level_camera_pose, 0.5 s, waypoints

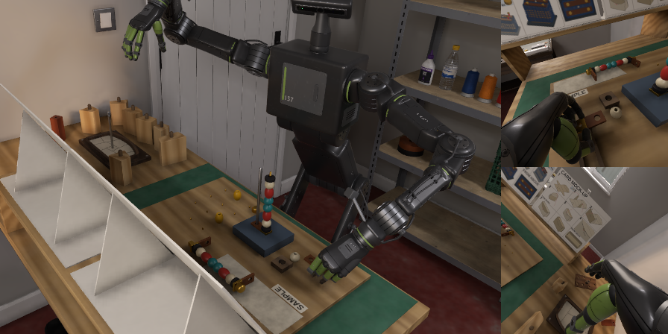R -289 415 1390, 0 100 0, -61 0 -79, 96, tips 15 -12 123, 21 106 124, 4 106 125, -13 107 122, -28 104 102. L 206 785 869, -29 90 33, 76 1 65, 9, tips 18 -30 106, 18 -63 108, 6 -44 68, -10 -40 60, -21 -40 55. Base. Camera 817, 2 50 87, 100 -5 0
R428604598500600500439500421096t500500500i500500500m500500500r500500500l500500500 L552696467471590533576501565009t500500500i500500500m500500500r500500500l500500500 B500500500

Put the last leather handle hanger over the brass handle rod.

L541672478471590533575500566000t500494497i501508497m500500497r500499497l500499497
